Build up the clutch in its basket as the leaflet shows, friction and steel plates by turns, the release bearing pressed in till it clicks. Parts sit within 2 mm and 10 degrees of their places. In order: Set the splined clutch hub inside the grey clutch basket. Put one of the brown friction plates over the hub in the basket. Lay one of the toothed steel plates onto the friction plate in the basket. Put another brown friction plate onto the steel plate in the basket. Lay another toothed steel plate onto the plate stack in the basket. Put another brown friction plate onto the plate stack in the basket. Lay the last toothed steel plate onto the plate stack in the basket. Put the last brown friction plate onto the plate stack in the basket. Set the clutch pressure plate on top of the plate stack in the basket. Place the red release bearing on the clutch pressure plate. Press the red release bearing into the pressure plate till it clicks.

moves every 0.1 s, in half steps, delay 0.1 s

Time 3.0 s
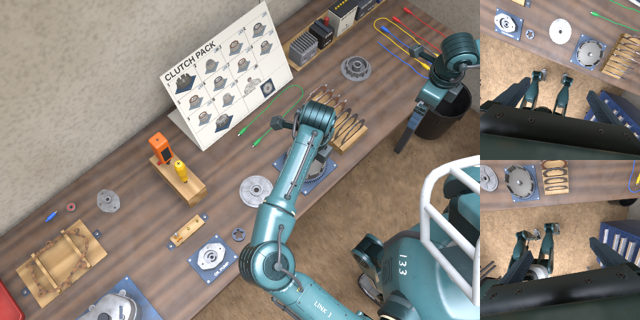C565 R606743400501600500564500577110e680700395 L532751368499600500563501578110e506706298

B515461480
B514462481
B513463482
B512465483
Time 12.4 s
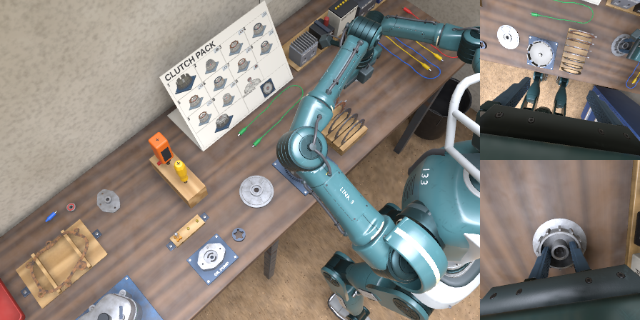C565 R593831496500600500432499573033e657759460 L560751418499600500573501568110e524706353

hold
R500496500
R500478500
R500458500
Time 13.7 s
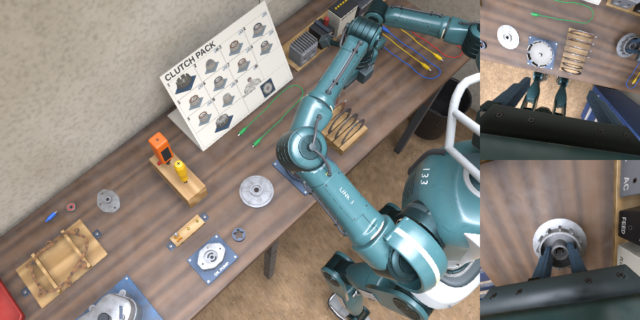C565 R593820495500600500432500574029e659754461 L560752418499600500573500568110e523706353

R458444426498494499500 L451546446502492494460
R452438417498494499500e480472503 L444552438502490494460
R452438414498494499500 L445552436502490494460
R454440415500494500500 L445552436502490494460e453528422
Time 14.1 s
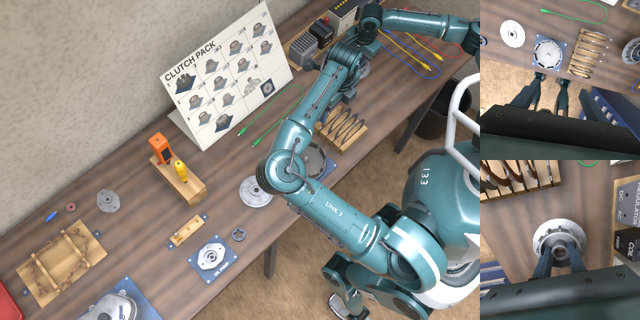C565 R584809481500600500430500571029e657750461 L550761407503600502569497572074e512712341

R454442415500494500500 L447552438502490494460
R452448414500494500500 L446552439504490495460
R449458412498494499500 L444552438502490494460
R447470408498494499500 L444552438502490494463
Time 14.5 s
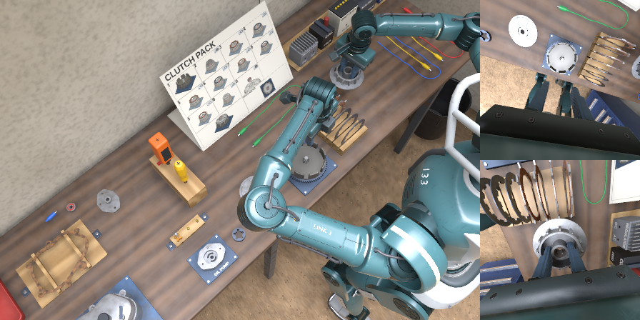C565 R574797464500600501427499568029e649746461 L539772394507600504563492577038e503719324

R446482405498494499500 L445552436502490494500
R446492402500494500500 L447552438502490497500
R445498404500494500500e430494477 L447552438501490496500e495534414
R445504404500494500500e428496473 L447552438502490494500e502530414
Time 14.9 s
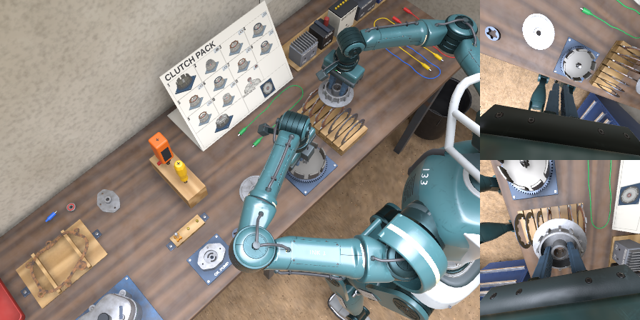C565 R563792444500600500424500565029e636745458 L528783380510599507557488581002e498728305

R445510404500492500500e425504466 L444552438502490494500
R445522406e426508462 L444552438504490495500
R447534410497494500500 L447550440504490495500
R451546416497494500500 L457540450502492497500
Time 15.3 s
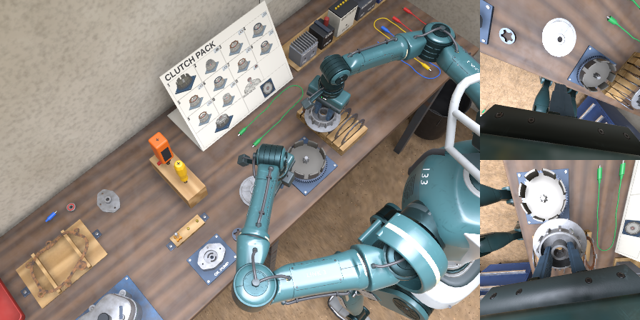C565 R551795424500600501421500562029e620745451 L516793367514599510551484585000e500734288

R454554421500494500500 L469528464500496497500
R462558434500496500500 L483514482
R471554448 L494504495500498500500
R481542468499498502500
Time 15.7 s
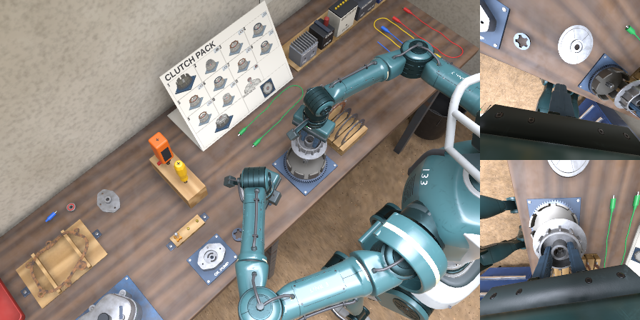C565 R541806408501600500419501558029e608751442 L510800359516598511547482586000e502738279

R490528483
R495512494
R500504497
hold
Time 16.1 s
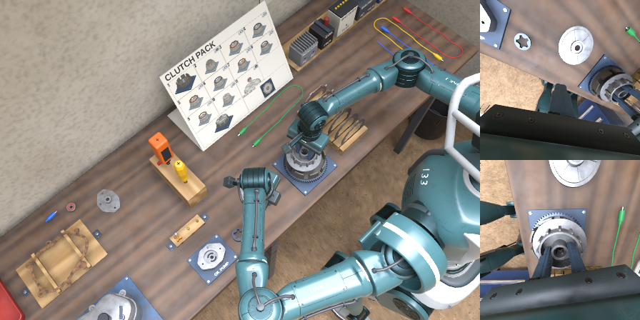C565 R539812403500600500418500558029e605755438 L510800359516598511547482587000e502738279

hold
R506500502502498501500
R510500503500498503500
R513506502499498504500
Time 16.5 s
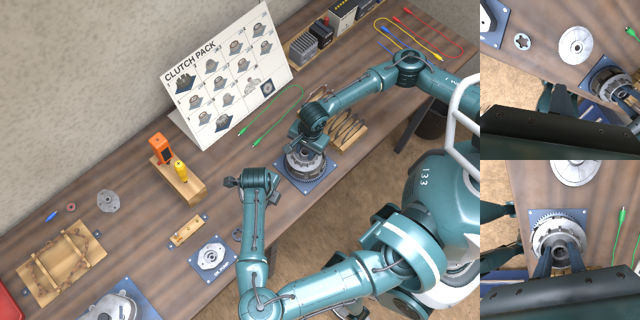C565 R539813403500600500418500557029e605755439 L510800359516598511547482587000e502738279

R510510503498498503500
R507518500499498502500
R503520500
R500522500
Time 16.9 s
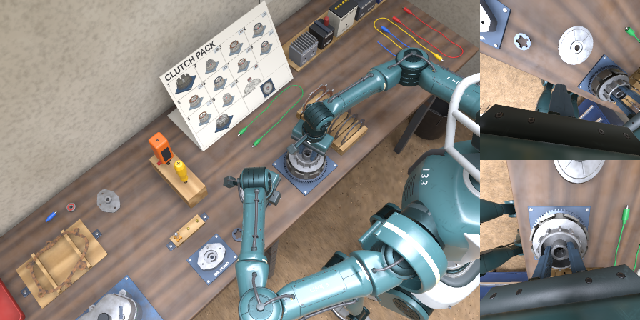C565 R541816403498600499417499556029e608756441 L510800359516598511547482587000e502738279

R499522502
R499522502
R502522501
R502518501
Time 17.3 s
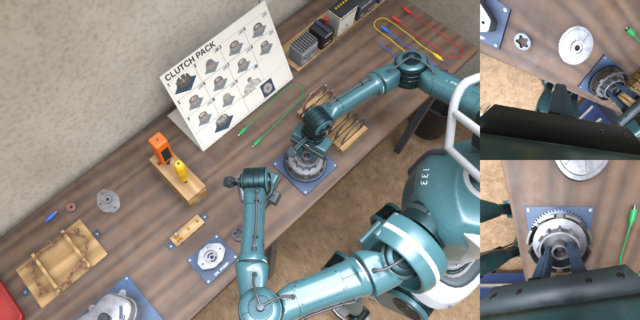C565 R541820403498600499417499556029e608759440 L510800359516598511547482587000e502738279

R500514503e498498499
hold
hold
hold
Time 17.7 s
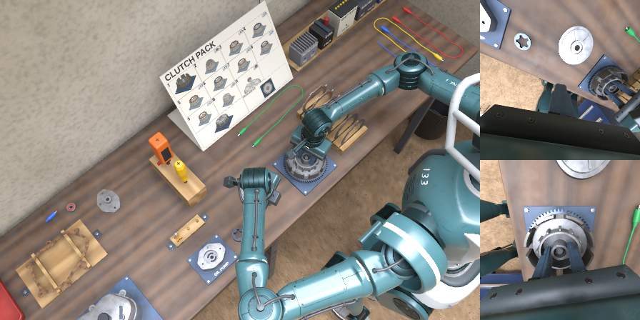C565 R541822403498600499417499556029e608759440 L510800359516598511547482587000e502738279

hold
R500504503502500501510
R500504503502500501508
R500502500
L500500500
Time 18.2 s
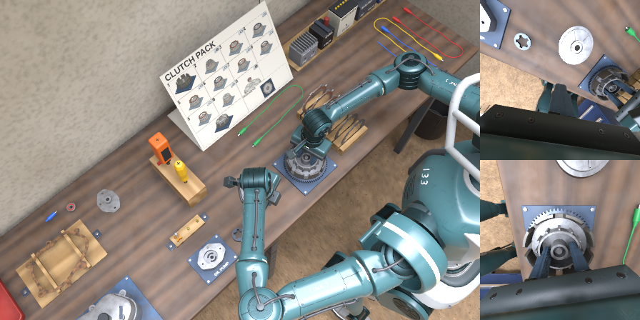C565 R541823404498600499417498556037e608760440 L510800359516598511547483587000e502738279

R501496498
R500484500
R502468501
R506450509
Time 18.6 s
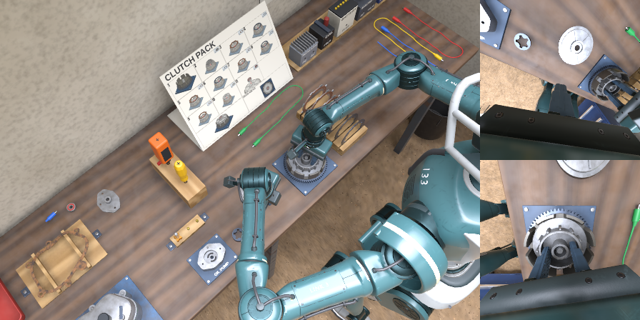C565 R541822403497600500417498556037e608759440 L510800359516598511547482587000e502738279

R514436521498504499500
R528434546501508498500
R541438566501512498500 L503500502
R548444576500514497500 L515500514
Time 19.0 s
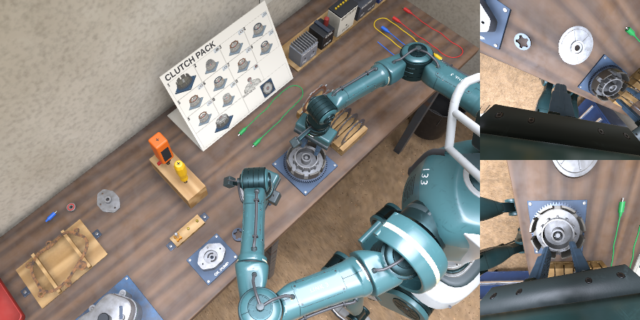C565 R544810408498600500419498558037e611753445 L510800359516598511547482587000e502738279

R547448578500514497479 L531500528
R545458574501512498500e555476534 L552500547
R541468568500512500500e557478530 L567500560
R541484566498512499500e554486525 L562500554
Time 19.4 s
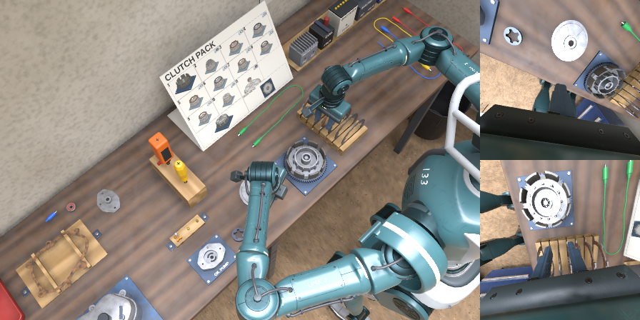C565 R554799424499600500425499566026e623748453 L516800365516598511547483587000e500737285

R540496567501512498500 L543500540
R535504556501510498500 L523500520500500500500
R526504545501508498500
R515504524 L500500500
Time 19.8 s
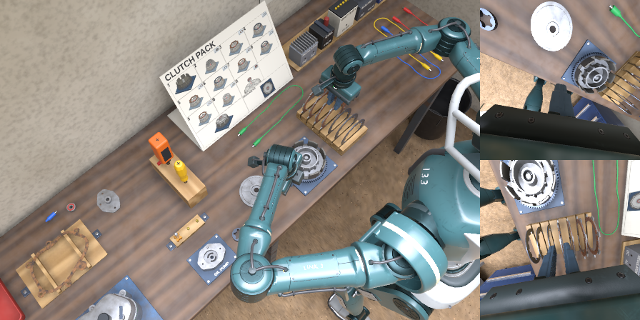C565 R562797437499600500430499572016e634746458 L525800374516598511547483587000e498736296

R504502508500502500500
R500500500
hold
R500502500
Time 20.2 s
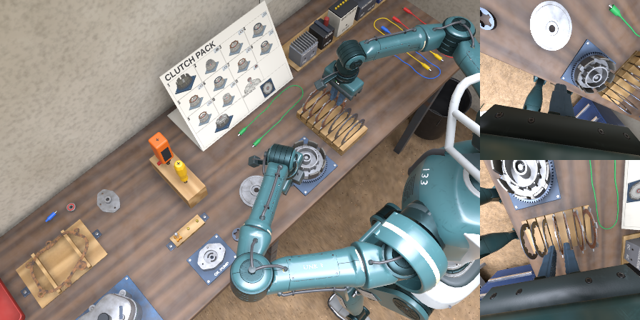C565 R564798440500600500432499573016e637747458 L525800374516598511547483587000e498736296

R503512500
R506524499
R506534499
R506540499500502497500
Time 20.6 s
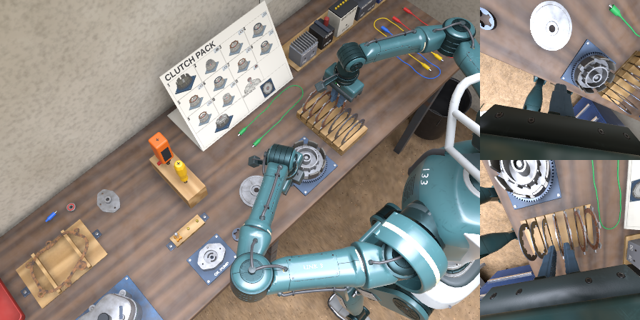C565 R565801440500600500432499573016e638748459 L525800374516598511547483587000e498736296

R503532500
R500522500500500500500
R500510500
hold
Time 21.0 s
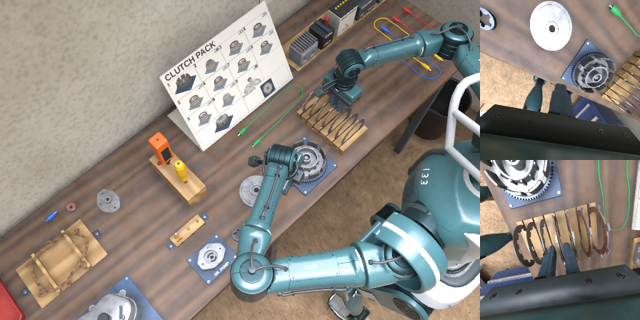C565 R565807440500600500432500574016e638751458 L525800374516598511547483587000e498736296

hold
R500500500500500500484
hold
hold
hold
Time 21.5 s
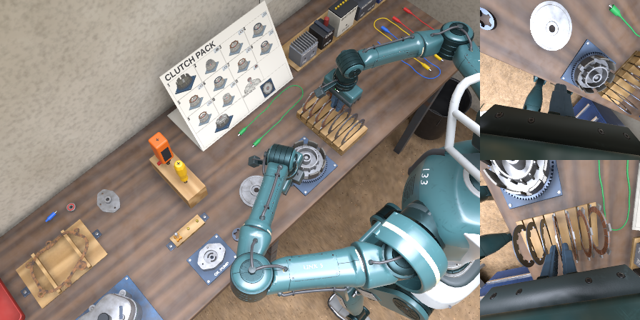C565 R565807440500600500432500574005e638751458 L525800374516598511547483587000e498736296

hold
hold
R500496500
R500478500
R500458500
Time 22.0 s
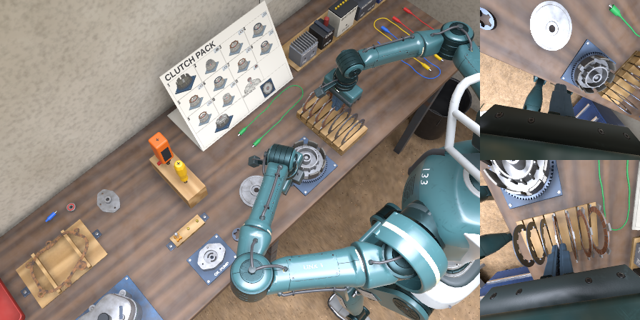C565 R565806440500600500432500574003e638751458 L525800374516598511547483587000e498736296

R500448500
R500450497
R500468497
hold
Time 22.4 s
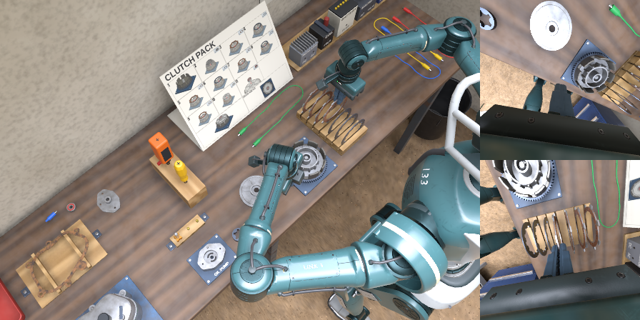C565 R565796440500600500432500574003e638747459 L525800374516598511547483587000e498736296

hold
hold
R487486488
R470472473e467482490
R451460456502498501500e446474482
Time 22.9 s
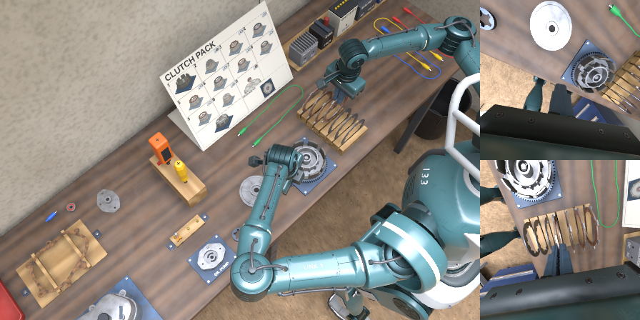C565 R565795439500600500432500574003e636746458 L525800374516598511547483587000e498736296

R438460439504498505500e434476475
R433468430508496513500e434480471
R438482429511494518500
R457496438516492522500
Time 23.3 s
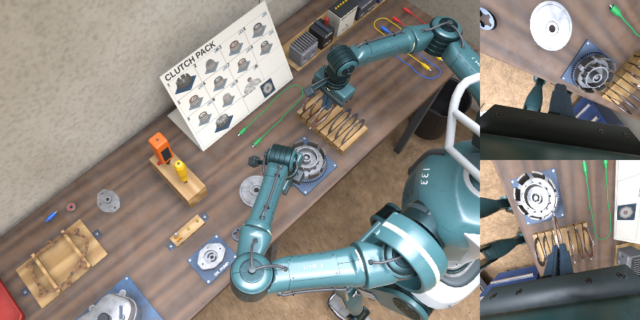C565 R552787428496600503431495572003e624741453 L525800374516598511547483587000e498736296

R475506446518492526500
R492512457520490530500
R504518465522490531500
R508520469522490531500
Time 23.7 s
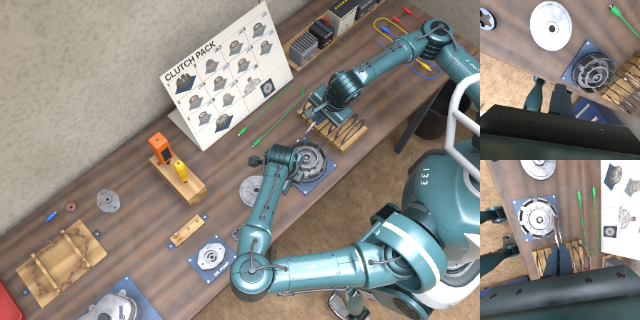C565 R546788416477596515430473566003e619741451 L525800374516598511547483587000e498736296

R508522469521490528500
R507522470521490528500
R506522469521490528500
R506522469523490530500
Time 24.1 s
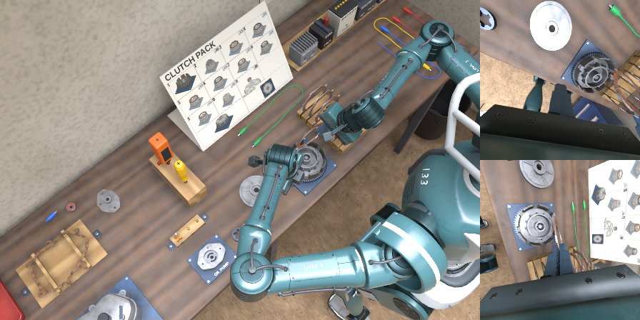C565 R548792410456585527434448555003e621744452 L525800374516598511547483587000e498736296

R506524472523492530500e484518491
R506524472523490530500e479520484
R505526474521490528500e479524484
R504528475520490530500
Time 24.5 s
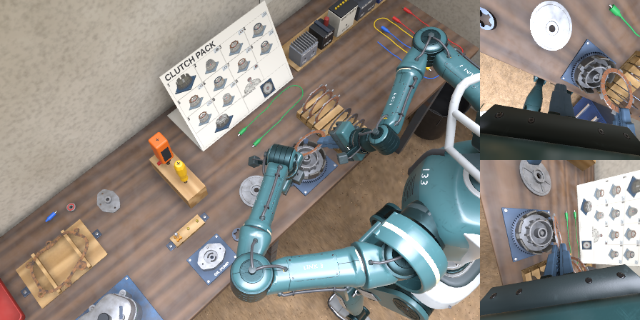C565 R549797403437568536444427540003e618748450 L525800374516598511547483587000e498736296

R503530482522490531500
R504536491522490531500
R505538496523492530500
R504532498518492523500
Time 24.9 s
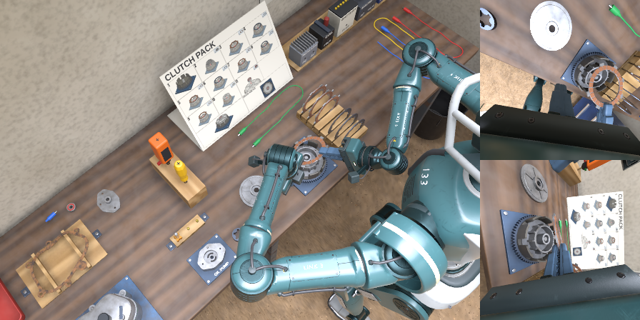C565 R550803399421547540460412524003e614755446 L525800374516598511547483587000e498736296

R503522500512494517500
R502512501507496510500e495506494
hold
hold
